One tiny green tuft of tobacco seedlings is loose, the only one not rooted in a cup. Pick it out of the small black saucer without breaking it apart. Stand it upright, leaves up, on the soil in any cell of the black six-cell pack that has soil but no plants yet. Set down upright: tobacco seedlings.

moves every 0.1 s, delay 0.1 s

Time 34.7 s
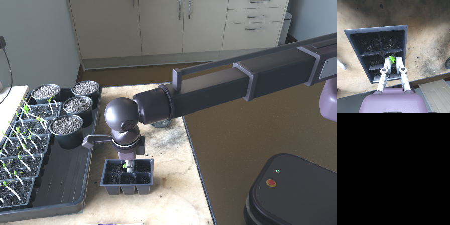C537 R476638369499599514499486599010e499590374

hold
hold
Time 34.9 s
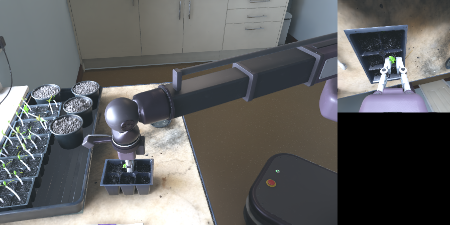C537 R476638369499599514499486599010e499590374

hold
hold
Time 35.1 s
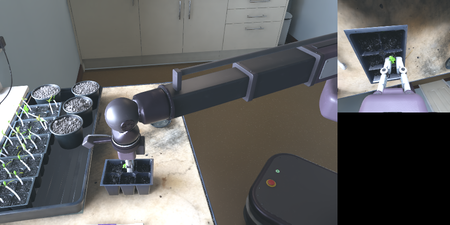C537 R476638369499599514499486599010e499590374

R500498500
R500492500e500492500
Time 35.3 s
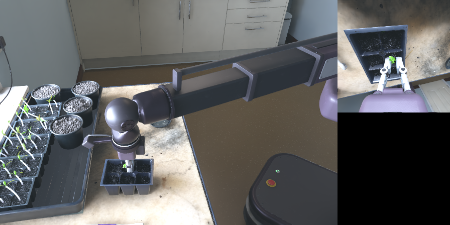C537 R476638369499599514499486599010e499590374

R500484500e500484500
R500476501e500480500
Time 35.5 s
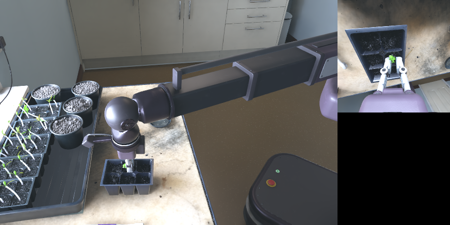C537 R476637369499599514499486599010e499589374

R500472501e500478499
R500471500e500478499
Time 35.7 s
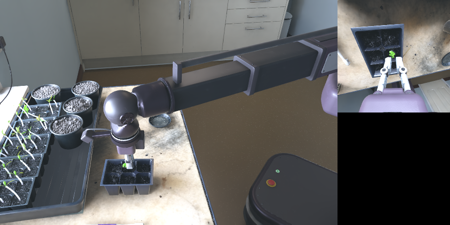C537 R476631369499599514499486599010e499582374

R500471500e499478499
R500472500e499478500
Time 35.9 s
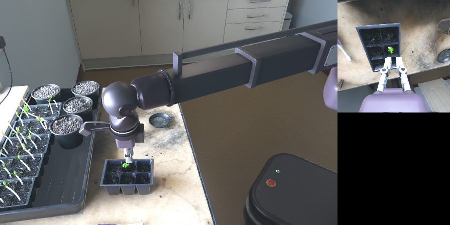C537 R476627369499599515499485599010e499579374

R500472500e499478500
R500476500e499478501
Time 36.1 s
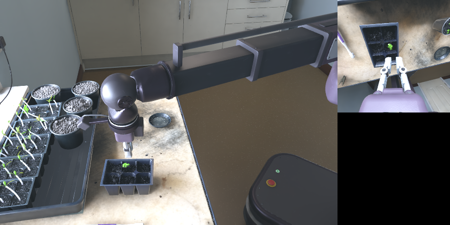C537 R476622369499599515499485599010e499574374

R500484500e499484501
hold
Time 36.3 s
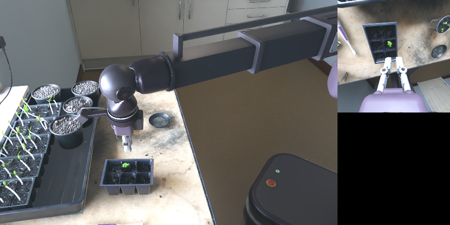C537 R476617369499599514499486599010e499569374

hold
hold
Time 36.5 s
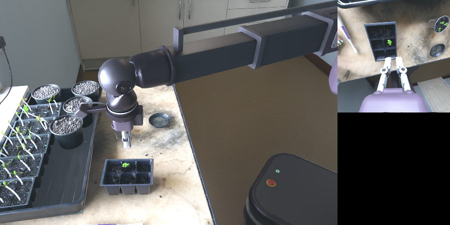C537 R476616369499599514499486599010e499567374

hold
hold
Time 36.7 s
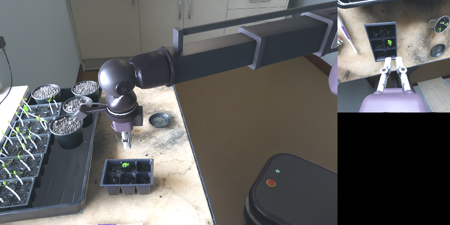C537 R476616369499599514499486599010e499568374

hold
hold
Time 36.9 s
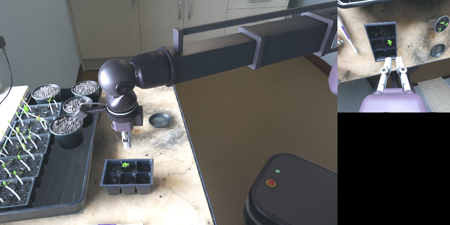C537 R476616369499599514499486599010e499568374

hold
hold
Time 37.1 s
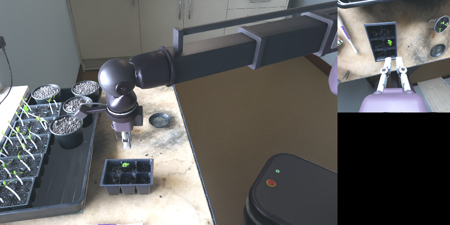C537 R476616369499599514499486599010e499568374

hold
hold
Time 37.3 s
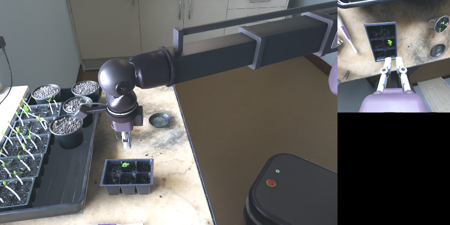C537 R476616369499599514499486599010e499568374

hold
hold
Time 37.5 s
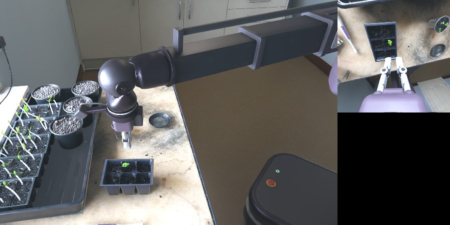C537 R476616369499599514499486599010e499568374

hold
hold
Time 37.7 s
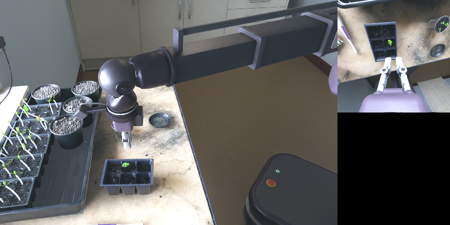C537 R476616369499599514499486599010e499568374

hold
hold
